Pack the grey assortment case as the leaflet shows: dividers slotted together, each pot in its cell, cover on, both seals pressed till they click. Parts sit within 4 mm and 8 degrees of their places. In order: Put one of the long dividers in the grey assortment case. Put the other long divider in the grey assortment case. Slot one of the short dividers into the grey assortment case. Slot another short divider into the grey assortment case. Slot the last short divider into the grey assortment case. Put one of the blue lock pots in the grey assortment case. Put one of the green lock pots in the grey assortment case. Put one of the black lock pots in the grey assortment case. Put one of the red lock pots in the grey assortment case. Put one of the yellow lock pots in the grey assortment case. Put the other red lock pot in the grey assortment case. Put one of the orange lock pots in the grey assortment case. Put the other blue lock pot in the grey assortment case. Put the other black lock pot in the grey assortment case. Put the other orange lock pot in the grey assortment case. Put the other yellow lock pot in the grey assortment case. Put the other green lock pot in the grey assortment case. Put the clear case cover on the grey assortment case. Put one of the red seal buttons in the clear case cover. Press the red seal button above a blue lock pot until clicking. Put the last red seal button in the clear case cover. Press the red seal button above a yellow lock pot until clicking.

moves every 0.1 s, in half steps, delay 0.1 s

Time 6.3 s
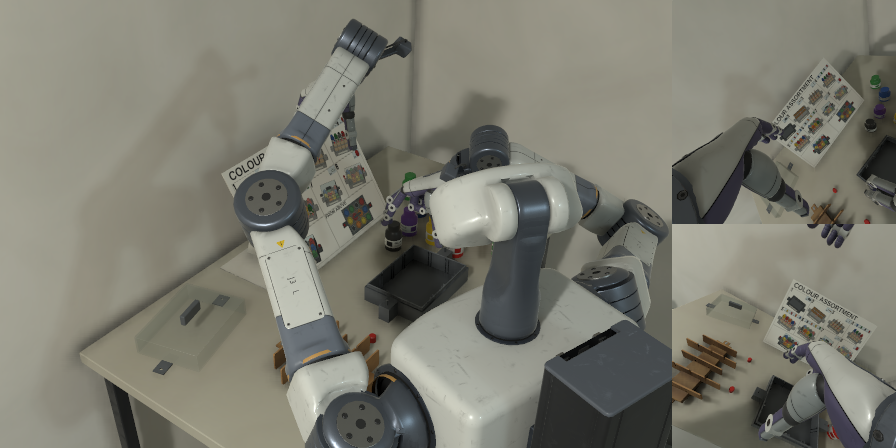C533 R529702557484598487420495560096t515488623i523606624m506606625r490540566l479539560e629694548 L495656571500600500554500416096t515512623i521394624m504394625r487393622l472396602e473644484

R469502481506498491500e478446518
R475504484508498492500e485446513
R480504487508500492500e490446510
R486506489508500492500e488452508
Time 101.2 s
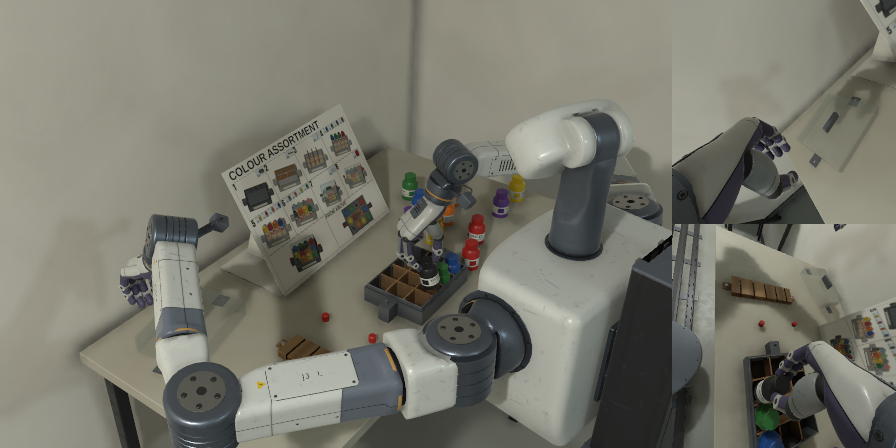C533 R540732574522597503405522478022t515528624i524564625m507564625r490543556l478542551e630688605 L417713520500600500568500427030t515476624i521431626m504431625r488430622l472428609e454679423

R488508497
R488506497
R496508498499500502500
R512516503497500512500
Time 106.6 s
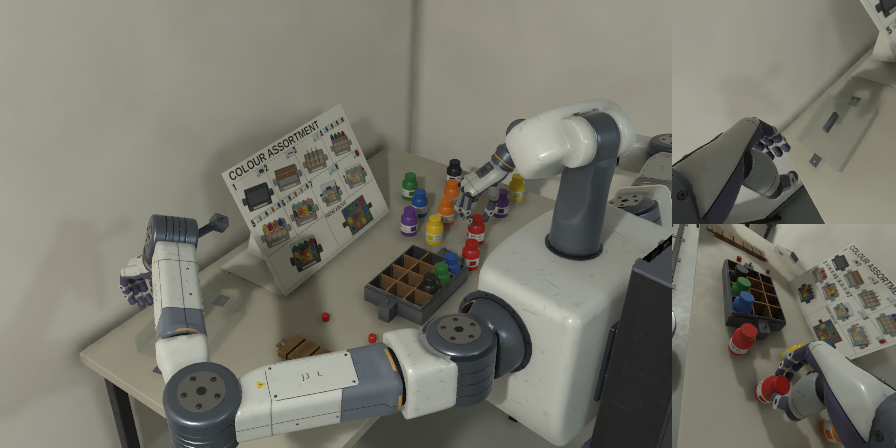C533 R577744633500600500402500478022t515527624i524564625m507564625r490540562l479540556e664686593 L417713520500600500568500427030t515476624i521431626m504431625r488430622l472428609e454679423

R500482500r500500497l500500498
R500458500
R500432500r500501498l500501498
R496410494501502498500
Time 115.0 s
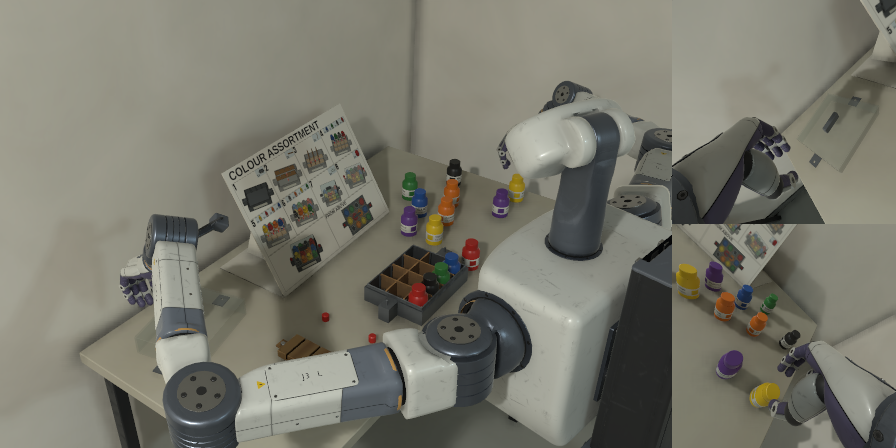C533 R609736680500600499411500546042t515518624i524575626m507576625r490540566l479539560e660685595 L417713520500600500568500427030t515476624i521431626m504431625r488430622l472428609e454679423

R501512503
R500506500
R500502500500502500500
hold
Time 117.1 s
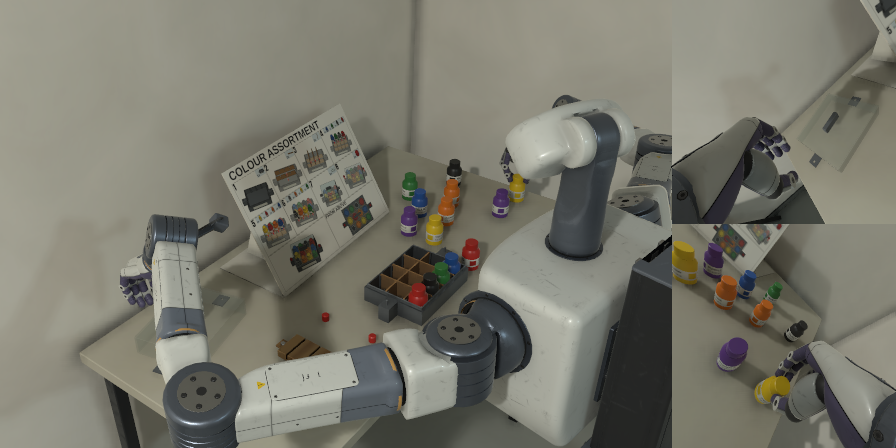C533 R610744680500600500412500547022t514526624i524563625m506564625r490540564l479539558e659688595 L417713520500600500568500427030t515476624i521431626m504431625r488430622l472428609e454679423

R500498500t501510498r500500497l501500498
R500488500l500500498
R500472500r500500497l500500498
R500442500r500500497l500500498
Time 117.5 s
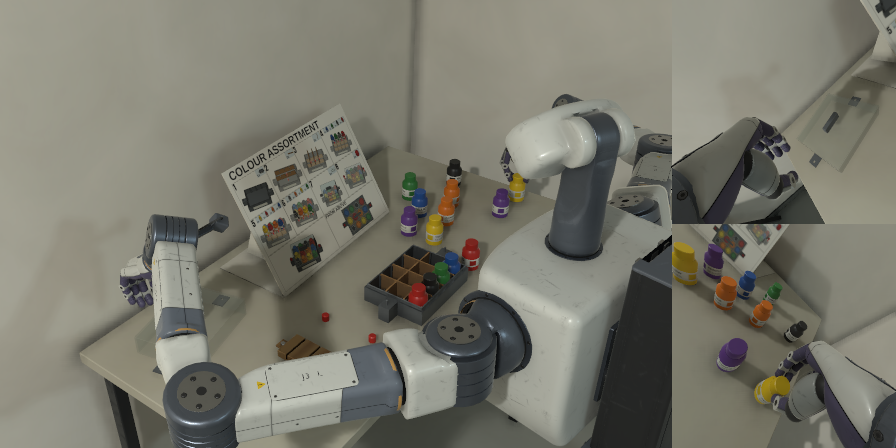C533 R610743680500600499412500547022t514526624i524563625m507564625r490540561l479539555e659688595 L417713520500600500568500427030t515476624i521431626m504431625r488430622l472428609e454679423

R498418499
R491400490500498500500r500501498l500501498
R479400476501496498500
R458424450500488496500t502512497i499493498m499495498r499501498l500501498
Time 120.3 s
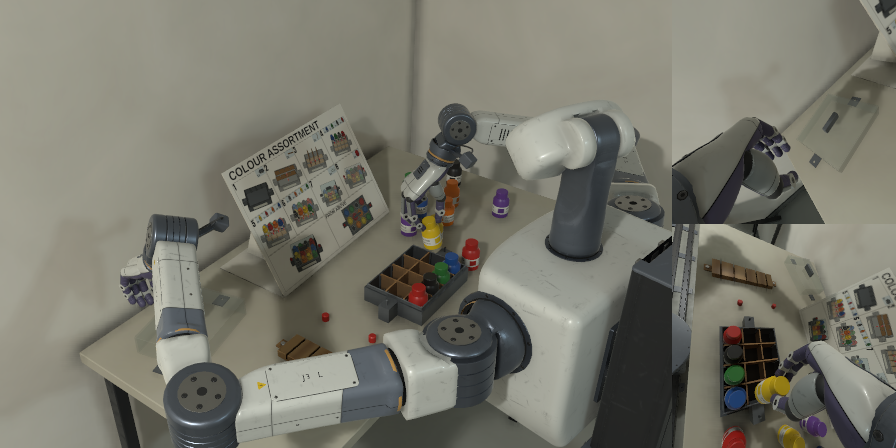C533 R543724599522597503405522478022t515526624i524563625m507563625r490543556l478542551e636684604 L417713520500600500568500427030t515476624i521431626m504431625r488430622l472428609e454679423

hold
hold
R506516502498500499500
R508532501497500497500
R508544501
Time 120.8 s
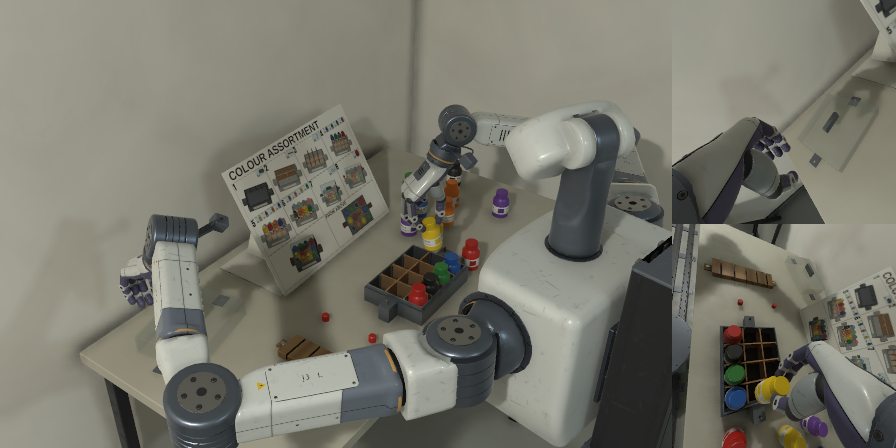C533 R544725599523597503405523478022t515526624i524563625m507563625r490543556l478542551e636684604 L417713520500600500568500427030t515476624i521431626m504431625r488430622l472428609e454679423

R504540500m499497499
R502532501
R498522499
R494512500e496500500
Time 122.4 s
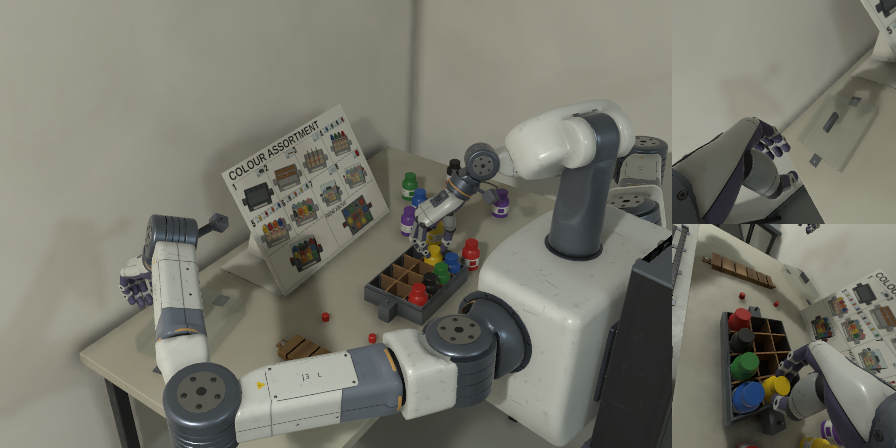C533 R548743599501600498403501477022t514526624i524563625m506564625r490543556l478542551e651690599 L417713520500600500568500427030t515476624i521431626m504431625r488430622l472428609e454679423

hold
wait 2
Rt501505499i500497499m500498499
R500498500t499500500i500499500m500499500
R500492500t500498500i500502500m500502500
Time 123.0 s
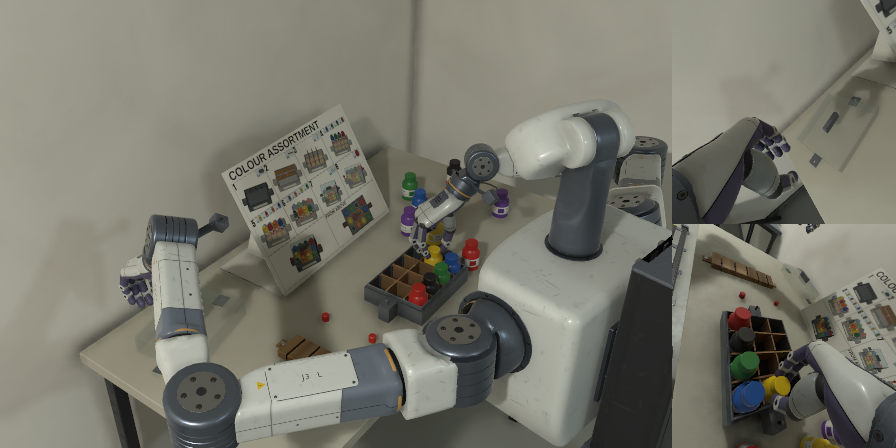C533 R548743599501600498403501477023t514526624i524563625m506564625r490543556l478542551e651690599 L417713520500600500568500427030t515476624i521431626m504431625r488430622l472428609e454679423

R500484500t500496500i500504500m500504500
R500476500t501491500i500512500m500511500r500499502l500499501
R503470503t501493500r500497503l501497503
R514460519t501496500r500498506l501498505
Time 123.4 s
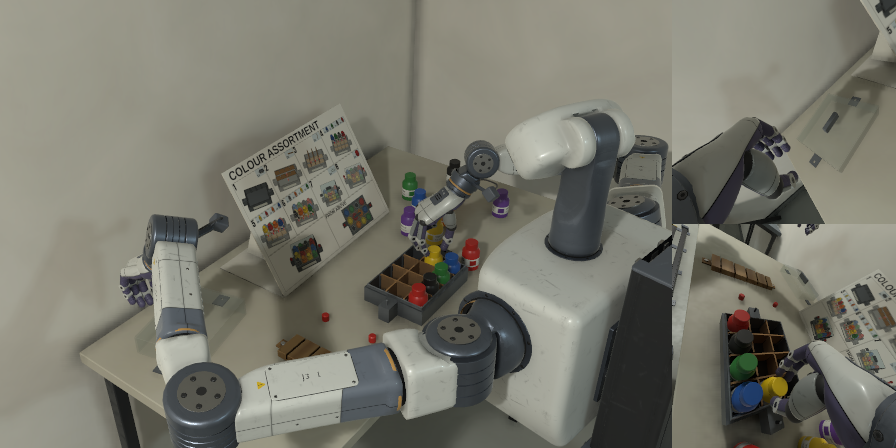C533 R548741599501600498403501477032t514521625i524569625m506569625r490543556l478541551e651690599 L417713520500600500568500427030t515476624i521431626m504431625r488430622l472428609e454679423

R529454540502500501500t501500500r500499504
R549466566502502501500l500500502
R562486580502502501500r500500502l500500502
R562504580502502501500m501500500
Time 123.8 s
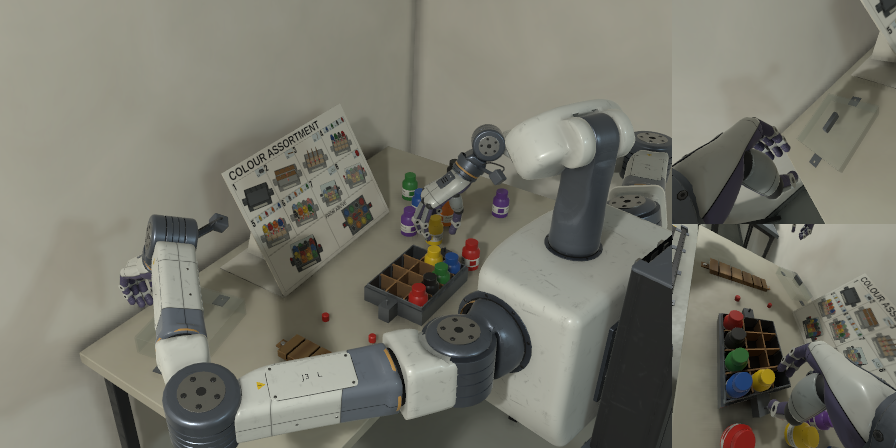C533 R552733606501600499403501477043t515518625i524576626m506575625r490540562l479539556e655687598 L417713520500600500568500427030t515476624i521431626m504431625r488430622l472428609e454679423

R554514572r500500502
R535522547r500500502l500500502
R517526522r500500502
R504522506r500500502
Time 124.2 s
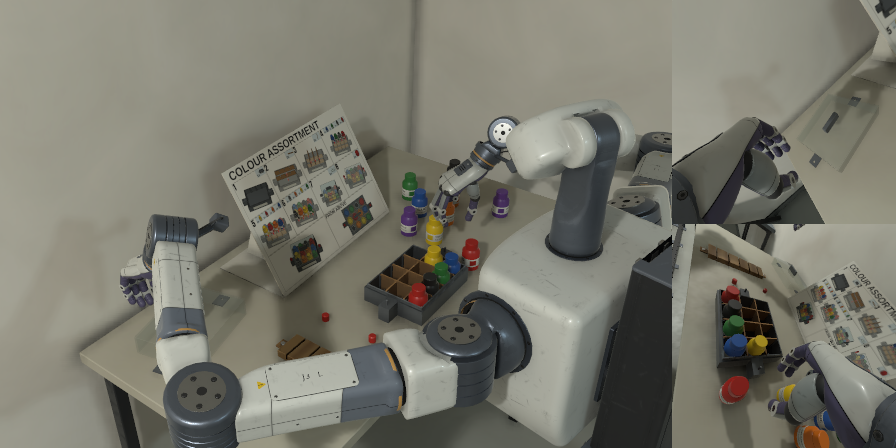C533 R563736620500600500402500478043t515518625i524576626m507575625r490540564l478539558e660687595 L417713520500600500568500427030t515476624i521431626m504431625r488430622l472428609e454679423

R500512500l501500501
R498504499
hold
hold
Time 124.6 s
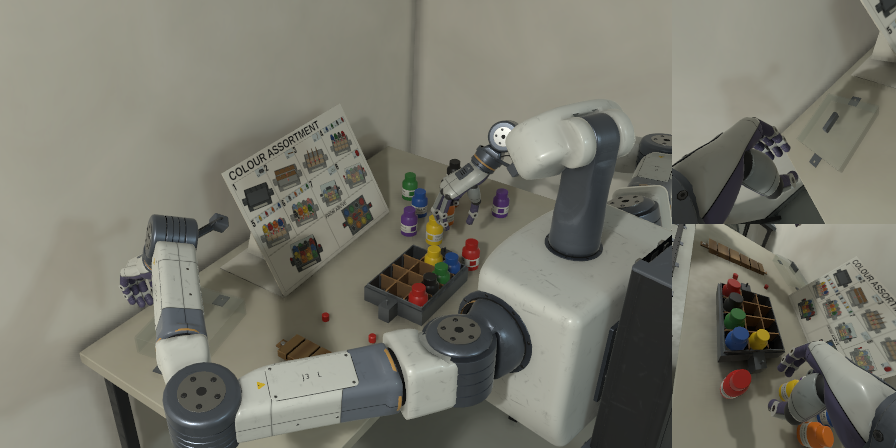C533 R563738620500600500402500478043t515518625i524576626m507575625r490540566l479539559e660687595 L417713520500600500568500427030t515476624i521431626m504431625r488430622l472428609e454679423

hold
R500490500
R502480494
R513472475
R525476454
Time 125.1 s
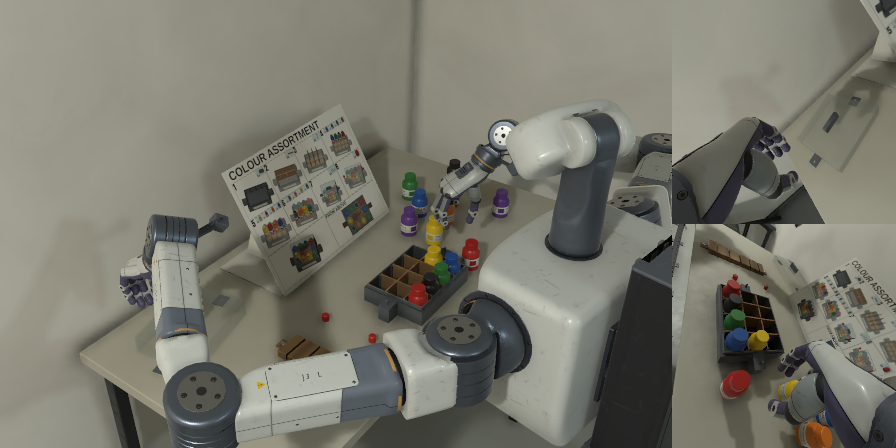C533 R563736619500600500402500478043t515518625i524576626m507575625r490540566l479539559e661687594 L417713520500600500568500427030t515476624i521431626m504431625r488430622l472428609e454679423

R533490440
R532508438499502502500
R522520457
R511526479
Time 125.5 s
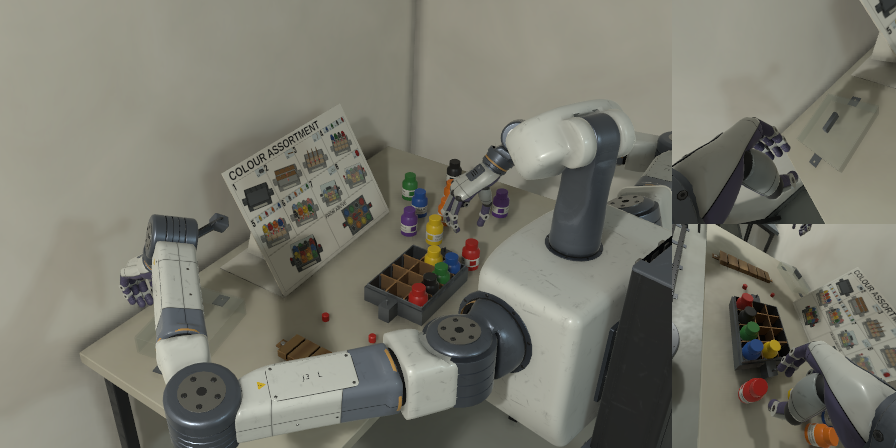C533 R569735609500600500402500479043t515518625i524576626m507575625r490540566l479539559e669684589 L417713520500600500568500427030t515476624i521431626m504431625r488430622l472428609e454679423

R502520494
R500514500
hold
hold
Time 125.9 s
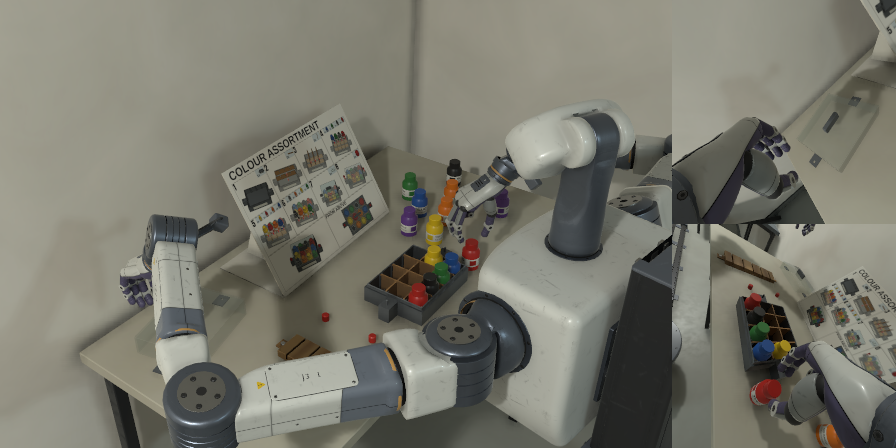C533 R570738607500600500402500479043t515518625i524576626m507575625r490540566l479539559e670684589 L417713520500600500568500427030t515476624i521431626m504431625r488430622l472428609e454679423

hold
R500504500t500506500i500494500m500495500
R500512500
R500522500i500494500m500495500
R500528500t500505500i500494500m500495500
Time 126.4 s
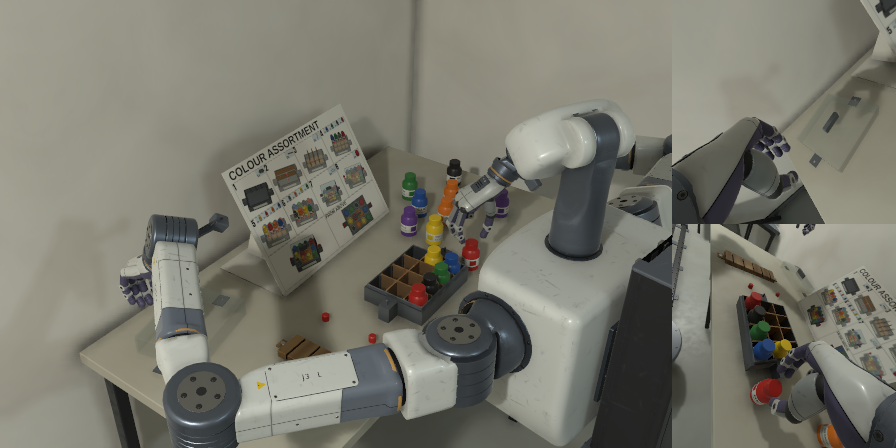C533 R570739607500600500402500479034t515522625i524571626m507572625r490540566l479539559e670684589 L417713520500600500568500427030t515476624i521431626m504431625r488430622l472428609e454679423

R500528500t500504500i500494500m500495500
R502520501t500505500i499494500m500495500
R500510500t500505500i499494500m500495500
Rt500501499i500498499m499500500
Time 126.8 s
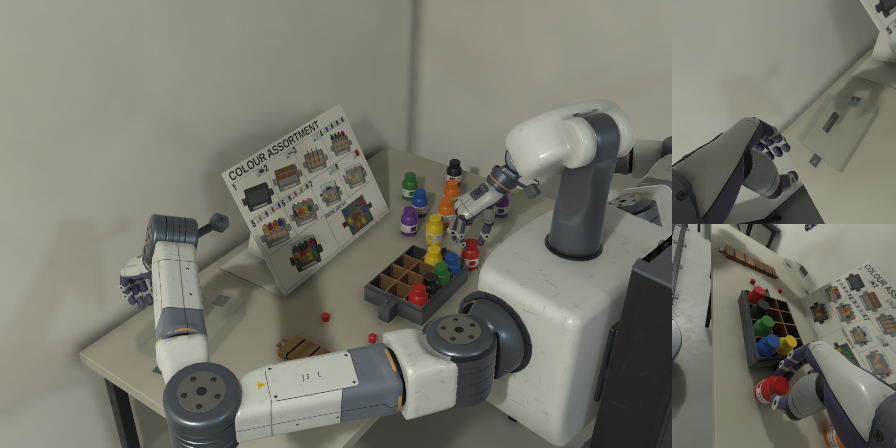C533 R570744607500600500402500479025t515526625i524565626m507566625r490540566l479539559e669685589 L417713520500600500568500427030t515476624i521431626m504431625r488430622l472428609e454679423

Rt500507498i499496498m499498499
R502504501t501513496i499494498m500496498r500500497l500500498
Rt501516496i499492498m500494498
Rr500500497l501500497
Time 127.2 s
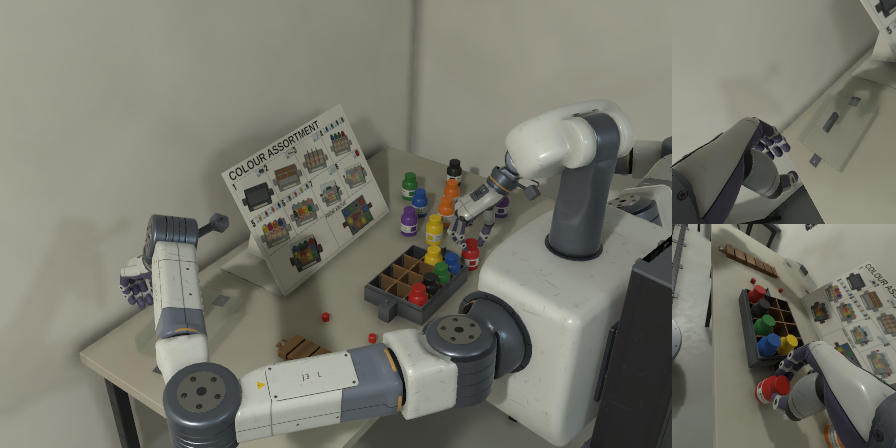C533 R570744607500600500402500479022t515528624i524564625m506565625r490540564l479539558e669685589 L417713520500600500568500427030t515476624i521431626m504431625r488430622l472428609e454679423

Rr500500497l501501497
Rr500500497
Rr500500497l500500498
R500494500m500494498r500500497l500500498
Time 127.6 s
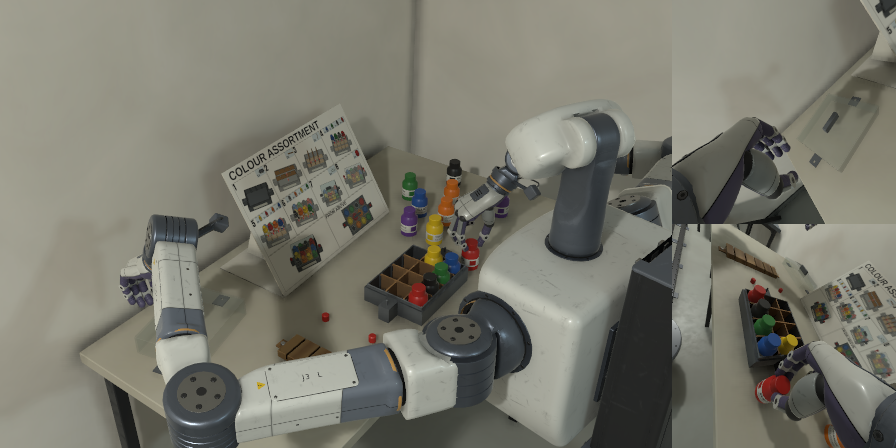C533 R570744607500600500402500479022t515528624i524564625m506565625r490540561l479540555e669685589 L417713520500600500568500427030t515476624i521431626m504431625r488430622l472428609e454679423

R500482500
R499458502r500501497l500501498
R499430502
R493406497501500498500e498480506
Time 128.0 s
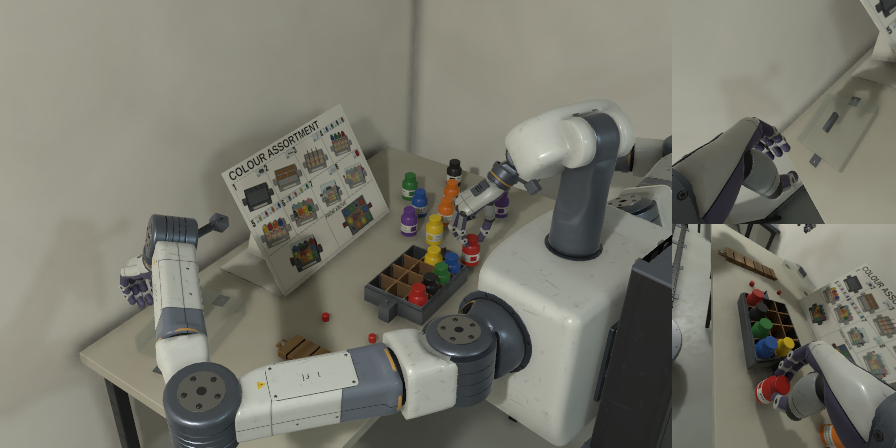C533 R570737608500600500402500479022t515528624i524564625m506565625r491541557l479540552e670684589 L417713520500600500568500427030t515476624i521431626m504431625r488430622l472428609e454679423

R481396488t502514497r499501499l500501499
R454410475501498492500
R424444460502498486500
R400476450502498479500t502514496r500502499
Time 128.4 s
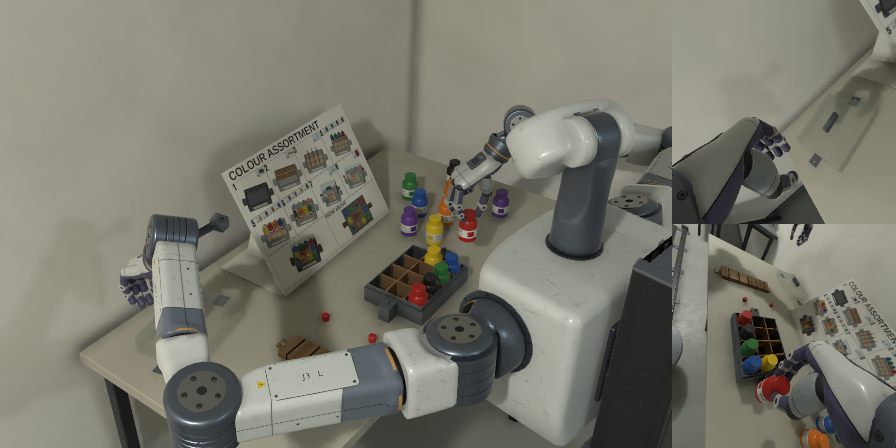C533 R565722605503600501402503478022t515528624i524564626m506565625r490542556l478541551e667682591 L417712520500600500568500427030t515476624i521431626m504431625r488430622l472428609e454679423

R390492446503498477500
R393498445502498479500e366500551
R401500446503500482500
R424506458504500486500
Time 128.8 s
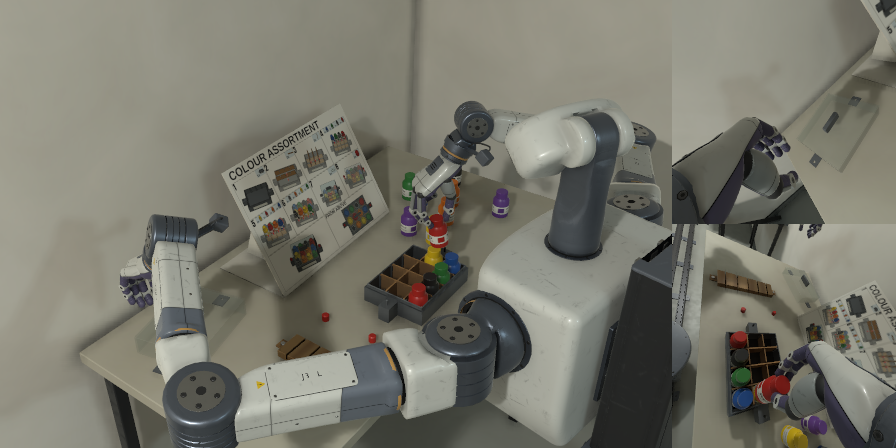C533 R545720594517599502404517477022t515528624i524564626m506565625r490543556l478542551e643684602 L417713520500600500568500427030t515476624i521431626m504431625r488430622l472428609e454679423

R452516474502500490500
R480520490
R495516496
R500508500
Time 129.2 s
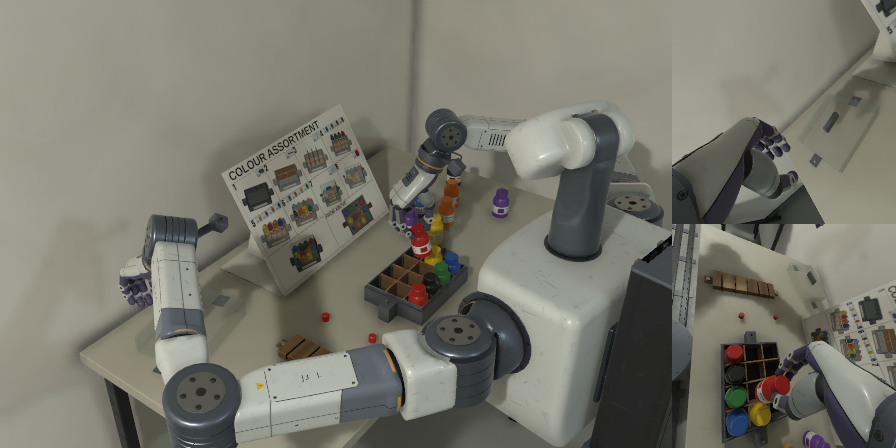C533 R537723590523597503405523478021t515528624i524564626m506565625r490543556l478542551e629684605 L417713520500600500568500427030t515476624i521431626m504431625r488430622l472428609e454679423

R500506500
hold
hold
hold
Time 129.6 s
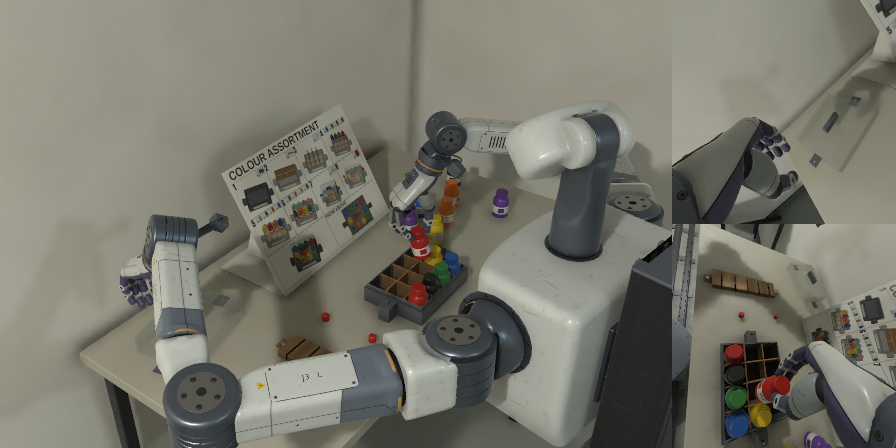C533 R537724590522597503405523478022t515528624i524564626m506565625r490543556l478542551e629684605 L417713520500600500568500427030t515476624i521431626m504431625r488430622l472428609e454679423

hold
R504514500
R508530501497500501500
R508542501
R506540502
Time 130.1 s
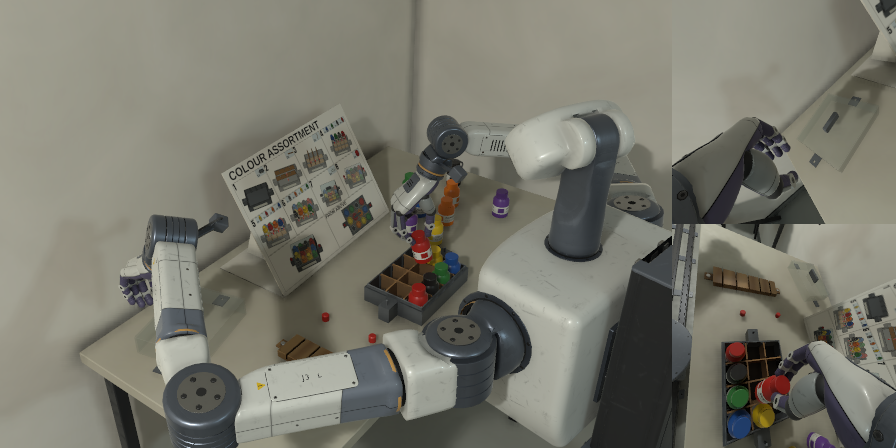C533 R538728590522598502405522478022t515528624i524564626m506565625r490543556l478542551e631686605 L417713520500600500568500427030t515476624i521431626m504431625r488430622l472428609e454679423

R500532500
R498522499
R493514497
R488508497
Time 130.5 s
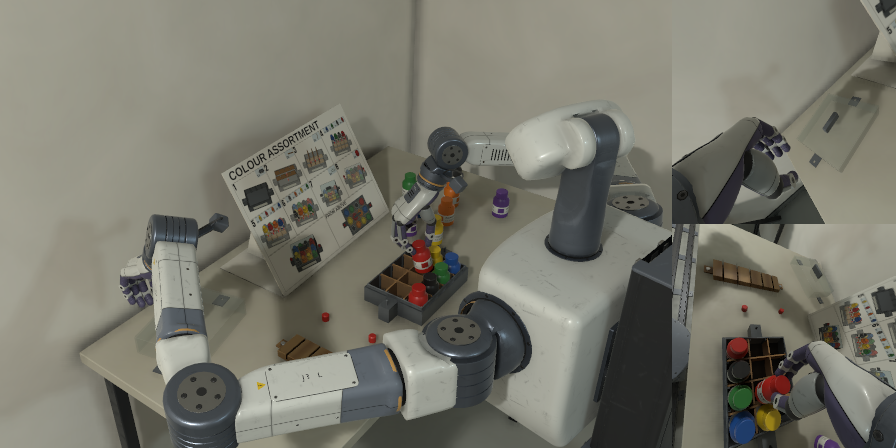C533 R538733590522598502405522477022t515528624i524564626m506565625r490543556l478541551e631688605 L417713520500600500568500427030t515476624i521431626m504431625r488430622l472428609e454679423

R490506498
R497508501499500502500
R512516503497500512500
R523522503496500524500
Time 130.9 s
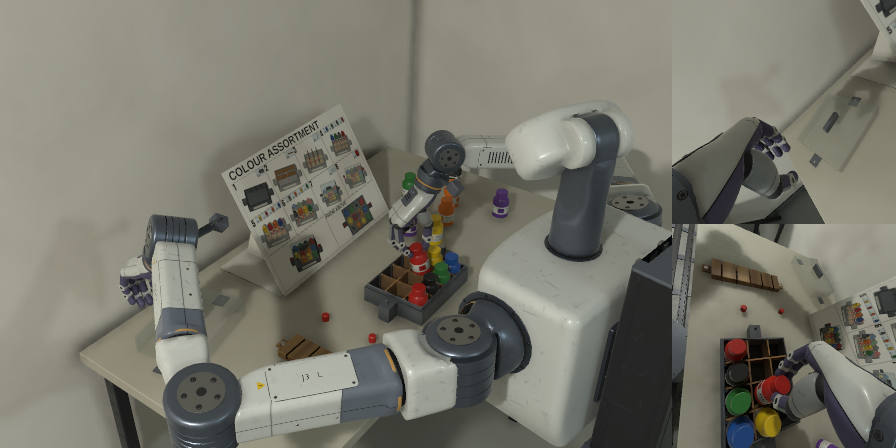C533 R537735590521598502405521477022t515528624i524564626m506565625r490543556l478542551e630689605 L417713520500600500568500427030t515476624i521431626m504431625r488430622l472428609e454679423

R529530503495500533500
R527532503494500534500
R516530502497500523500t502513496i498491497
R506522500
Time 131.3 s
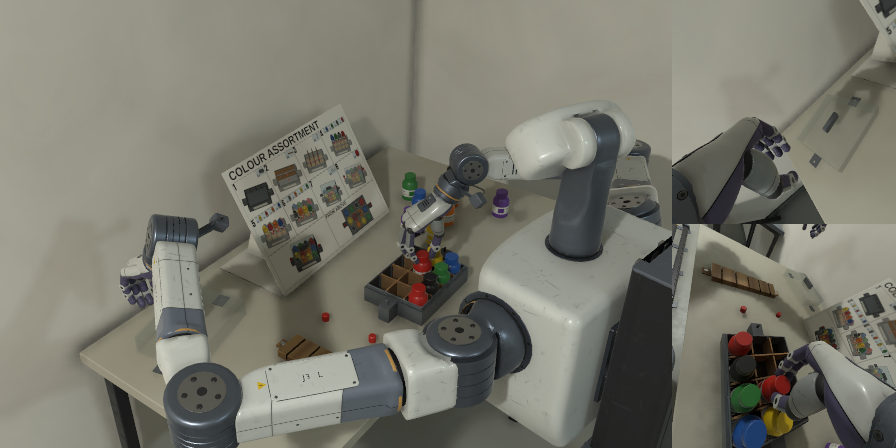C533 R541741590500600499403500477022t515528624i524564626m506565625r490543556l478542551e646693600 L417712520500600500568500427030t515476624i521431626m504431625r488430622l472428609e454679423

R498516499
R498512499
hold
hold
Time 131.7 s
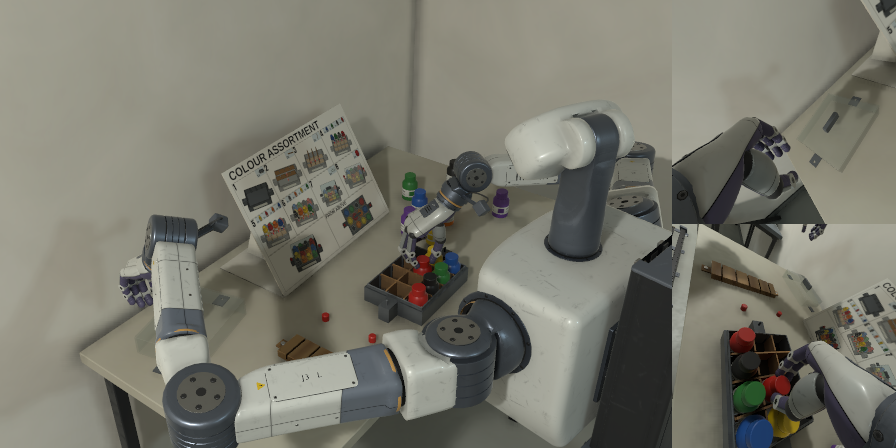C533 R541743590500600499403500477022t515527624i524564625m506564625r490543556l478542551e646694600 L417713520500600500568500427030t515476624i521431626m504431625r488430622l472428609e454679423

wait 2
Rt501507499i499496499m500497499
R499498502t500501500i500501500m500500501
R499492502t500498500i500502500m500502500
R500484500t500496500i500504500m500504500
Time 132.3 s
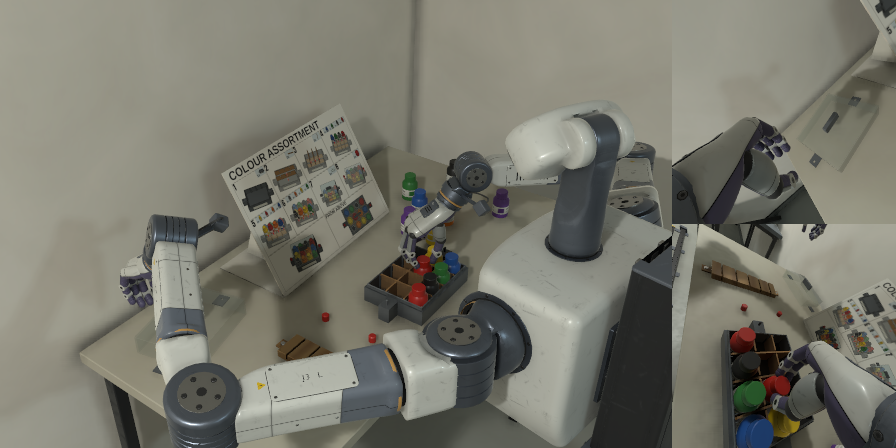C533 R541743590500600499403500477025t515526624i524565625m506565626r490543556l478542551e646694600 L417713520500600500568500427030t515476624i521431626m504431625r488430622l472428609e454679423

R500474500t500491500i500510500m500510500r500499502l500499502
R502466505t500493500m500509500r500496504l500499504
R509460530500504500500t500496500r500499505l500499503
R519458560500508500500r500499503l501499505
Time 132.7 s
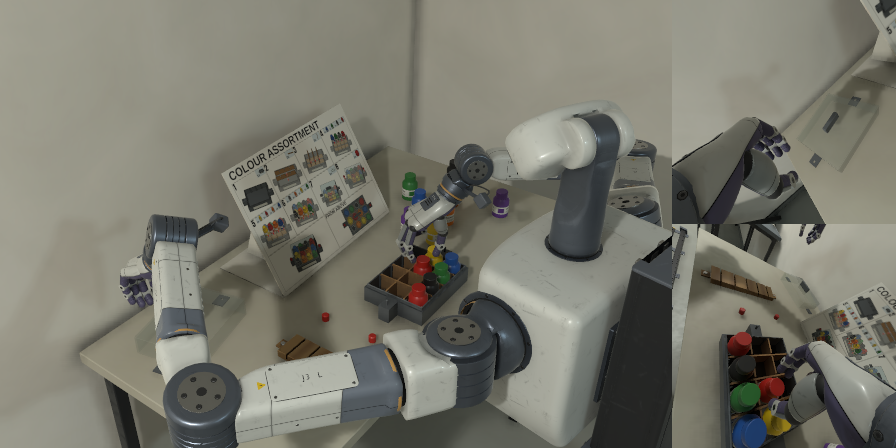C533 R541738591500600499403500477041t515518624i524574625m506574625r490541559l478540554e646692600 L417713520500600500568500427030t515476624i521431626m504431625r488430622l472428609e454679423

R528470589500512500500r500501504e526476494
R534486607500514500500l501499504
R536496617500514500500r500500503l500500502
R537500619500514500500
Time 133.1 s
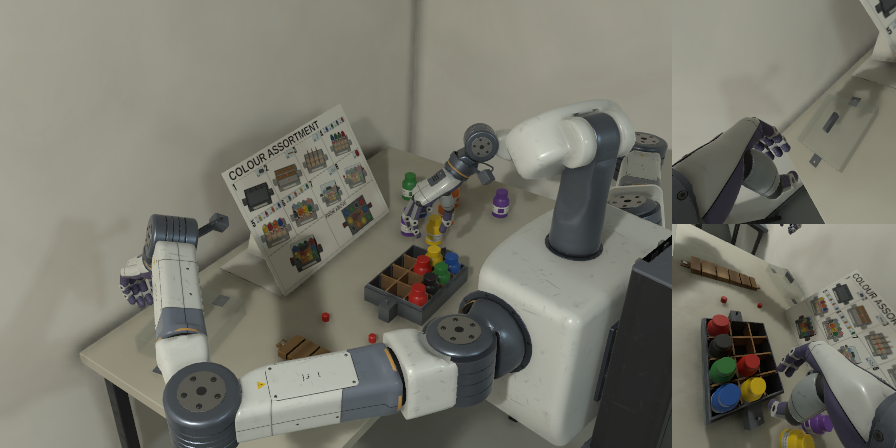C533 R547733610500600499401499486042t515518624i524575625m506575625r490541564l479539559e650689599 L417713520500600500568500427030t515476624i521431626m504431625r488430622l472428609e454679423

R537500619500514500500r500500502l500500501
R537500619500516500500r500499501
R536500617503516499500r500499501
R536500617503514499500r500499501
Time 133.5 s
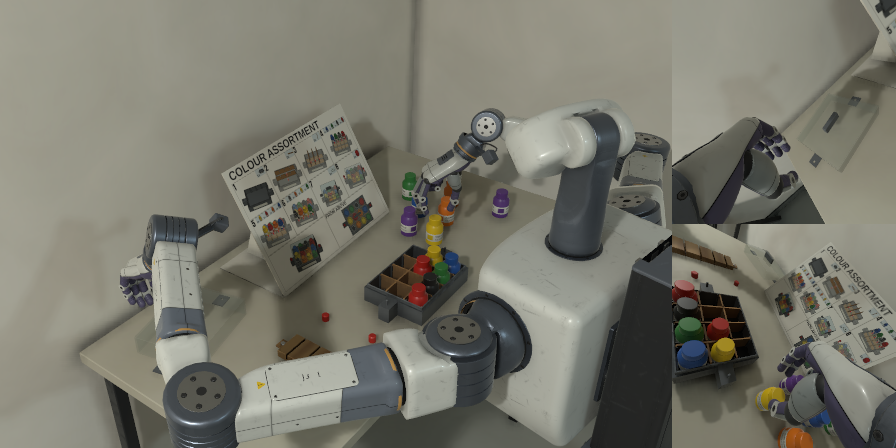C533 R554733633500600499400499496042t515518624i524575625m506575625r490540565l478539560e650689599 L417713520500600500568500427030t515476624i521431626m504431625r488430622l472428609e454679423

R536500617503514499500
R536500617500514500500e467496512
R537500619501516498500
R536500617503514499500
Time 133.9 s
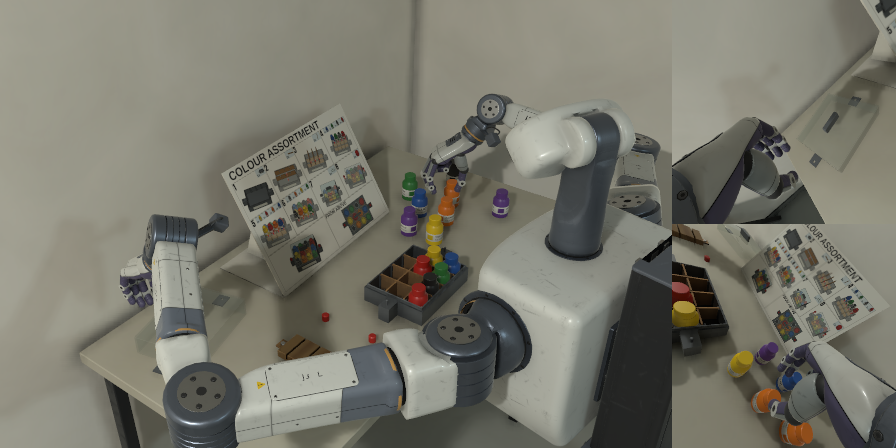C533 R560733653500600499400500504042t515518624i524575625m506575625r490540566l478539560e646689601 L417713520500600500568500427030t515476624i521431626m504431625r488430622l472428609e454679423

R534506607503514499500
R530512595502512501500
R519520564500508500500
R509526532501504498500
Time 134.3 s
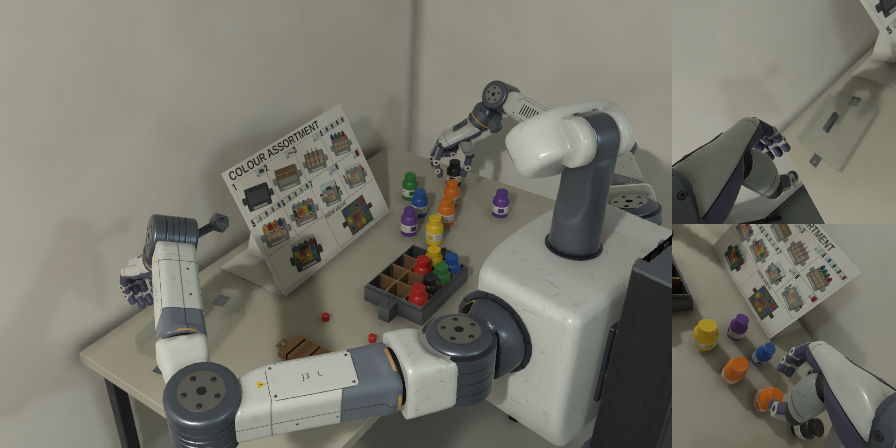C533 R567734672499600499401499512042t515518624i524575625m506575625r490540566l478539560e635689604 L417713520500600500568500427030t515476624i521431626m504431625r488430622l472428609e454679423

R501522509
R501514503
R500506500
hold
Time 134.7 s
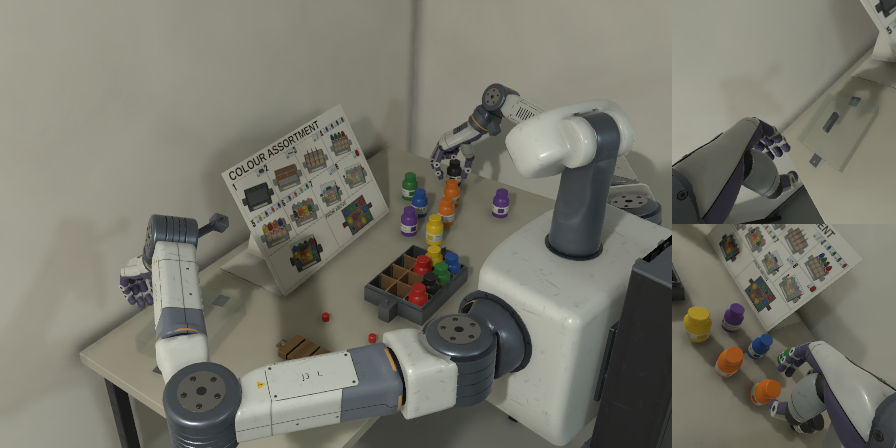C533 R567738675500600500401500513042t515518624i524575625m506575625r490540566l478539560e631690604 L417713520500600500568500427030t515476624i521431626m504431625r488430622l472428609e454679423

hold
hold
R502506501t500505500i500495500m500495500
R503512499
R501524498t500505500i500495500m500495500
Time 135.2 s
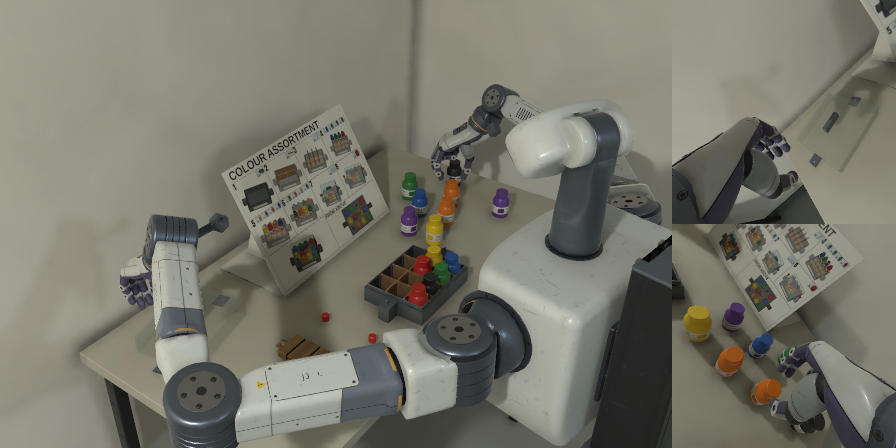C533 R567739675500600500401500513035t515521624i524572625m506572625r490540566l478539560e631691604 L417713520500600500568500427030t515476624i521431626m504431625r488430622l472428609e454679423

R498528499t500504500i500495500m500495500
R498526499t500504500i500495500m500495500
R500520500t500504500i500495500m500495500
Rt500504500i500495500m500495500
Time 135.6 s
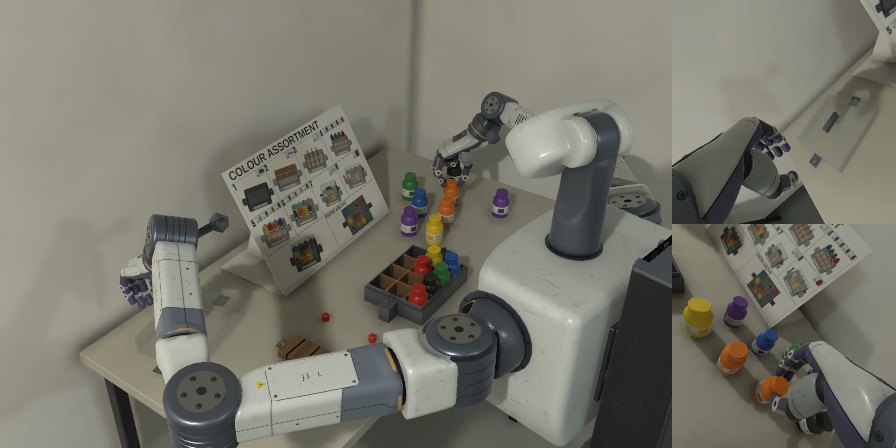C533 R567743674500600500401500513026t515525624i524566625m506567625r490540566l478539560e631693604 L417713520500600500568500427030t515476624i521431626m504431625r488430622l472428609e454679423

Rt500499500i500494500m501500500
Rt500505499i499498499m500498499l500500499
Rt501511497i499497498m500496498r500500497l500500497
Rt501512497l501500497
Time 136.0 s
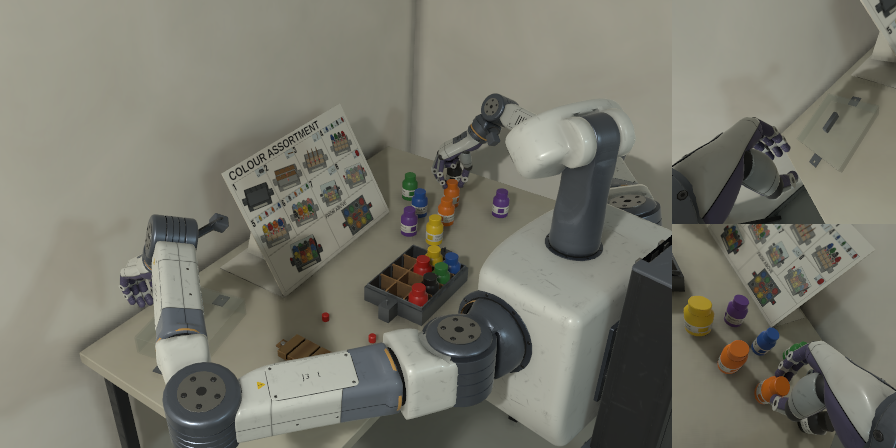C533 R567744674500600500401500513023t515526624i524564625m507565625r490540565l478539559e631693604 L417713520500600500568500427030t515476624i521431626m504431625r488430622l472428609e454679423

Ri499496499r500500497
Ri499495499m500495499r500500497l501501498
Rr500500497l501501498
Rt501510498i499494499r500500497l500500498
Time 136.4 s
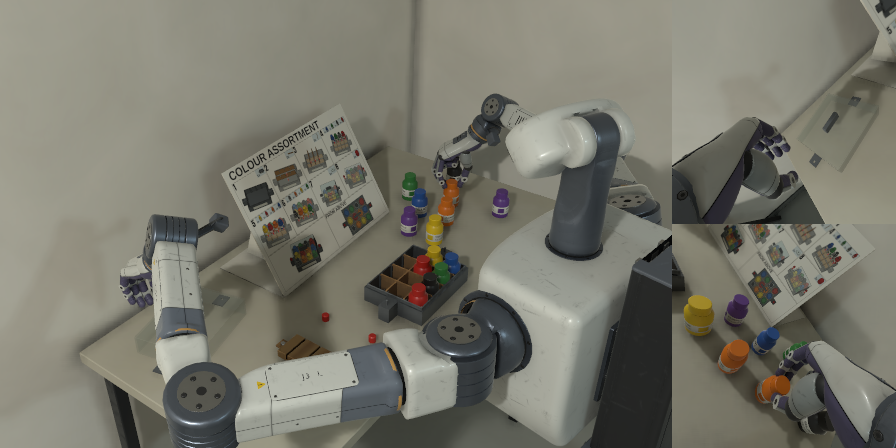C533 R567744674500600500401500513022t515527624i524565625m507565625r490540562l479540556e631693604 L417713520500600500568500427030t515476624i521431626m504431625r488430622l472428609e454679423

R500494500m499495498r500500497l500500498
R500480500t501511498l500500498
R500454500r500501497l500501498
R500424500m500495498l500501498e507464503
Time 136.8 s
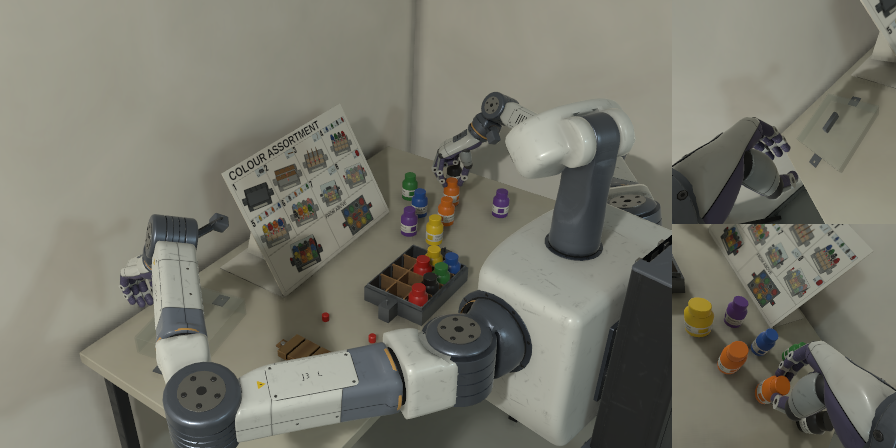C533 R567741674500600500401500513022t515527624i524564626m506565625r491540558l479540553e631692604 L417713520500600500568500427030t515476624i521431626m504431625r488430622l472428609e454679423

R496402490
R488394471501498498500t501511497r499501499l500501499
R477414445500494496500
R464448414500490494500t501513497i499494498m500494498r499502499
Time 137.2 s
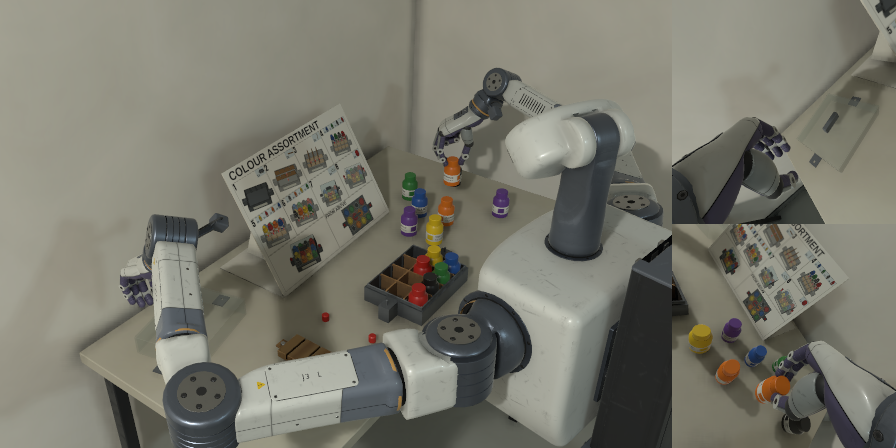C533 R565722670501600500401501512022t515527624i524564626m506565625r490541557l478542551e635685604 L417713520500600500568500427030t515476624i521431626m504431625r488430622l472428609e454679423

R458482394499488493500t501514496i499493498
R453498383499486493500e536498491
R453502383499486493500e524492495
R452500381499486493500m500493497
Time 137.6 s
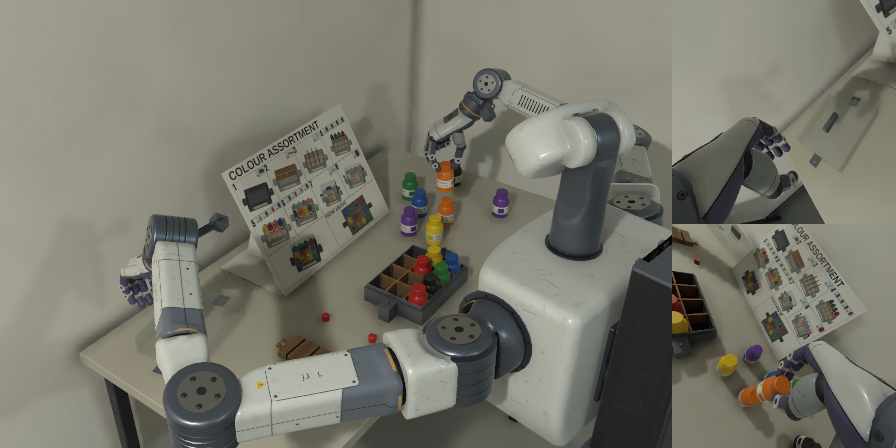C533 R558720652506600501400506504022t515528624i524564625m506565625r490542556l478542551e641684603 L417712520500600500568500427030t515476624i521431626m504431625r488430622l472428609e454679423

R451500382499488493500
R451500382499488493500
R451500382498486490500
R451500382498486490500
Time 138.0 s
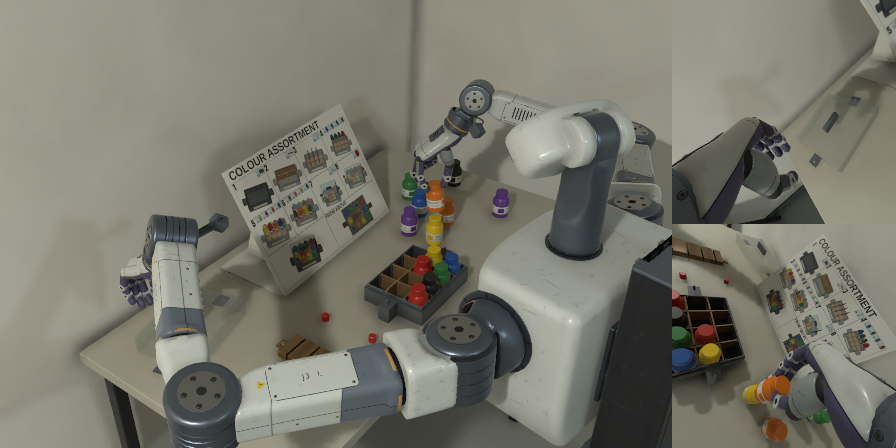C533 R549720629511599501401511496022t515528624i524564625m506565625r490542556l478542551e643684602 L417713520500600500568500427030t515476624i521431626m504431625r488430622l472428609e454679423

R451498382499486491500
R452500381499488493500e464496509
R453500383499488493500e455494509
R453500383499486493500e446494510
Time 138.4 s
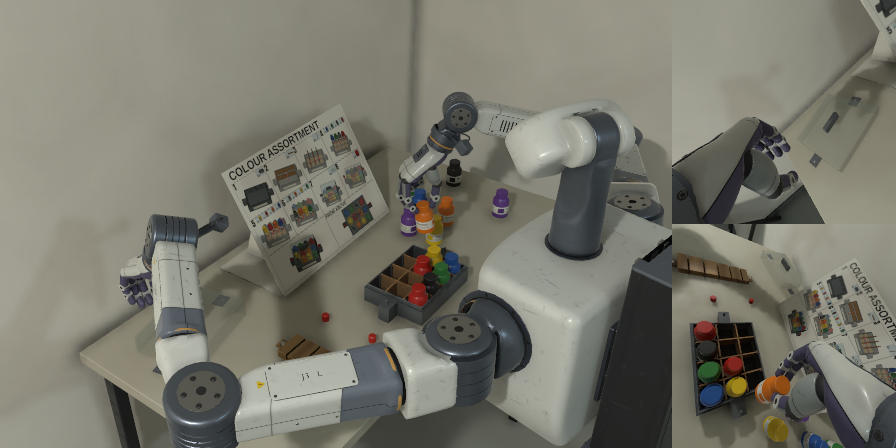C533 R541720607516599502402516488022t515528624i524564625m506565625r490542556l478542551e637684604 L417713520500600500568500427030t515476624i521431626m504431625r488430622l472428609e454679423

R453500388499486493500e433496509
R456500393499488493500e430494508
R464504414499492493500
R479516446500494496500
